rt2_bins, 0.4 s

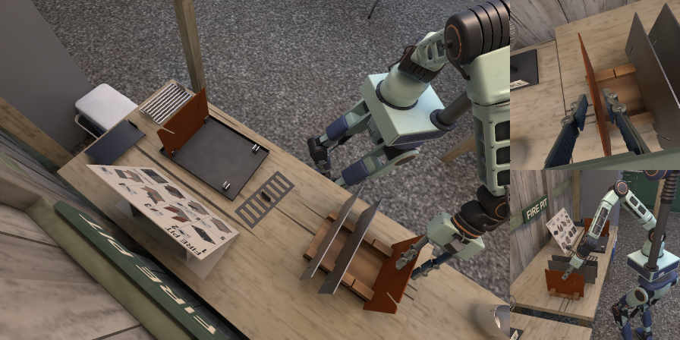R 209 554 179, 37 35 -86, 68 -73 0, 33. Base. Camera 689 525 906, -13 -42 -90, -98 19 6

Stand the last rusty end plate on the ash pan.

0 131 130 122 130 128 129 194 128 128 128
